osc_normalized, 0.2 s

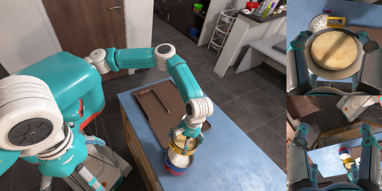R 405 -110 1262, 0 0 -100, 0 100 0, 126, tips 0 -73 123, 72 0 123, 0 72 123, -72 0 123. L 554 249 1008, 0 -1 -100, -92 -38 0, 117, tips 0 65 124, 64 0 123, 0 -66 123, -66 0 123. Base. Camera 586 -119 1632, -39 55 -74, 81 59 2

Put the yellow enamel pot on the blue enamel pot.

[0.000, 0.000, 0.000, 0.000, 0.000, 0.000, -1.00, 0.000, 0.000, 0.000, 0.000, 0.000, 0.000, 0.000, 0.000, 0.000, 0.000, 0.000, 0.000, 0.074, -0.147, -0.081, 0.002, 0.008, -0.042, -0.63, 0.000, 0.000, 0.000, 0.000, 0.000, 0.000, 0.000, 0.000, 0.000, 0.000, 0.000, 0.000, 0.000, 0.000, 0.000]
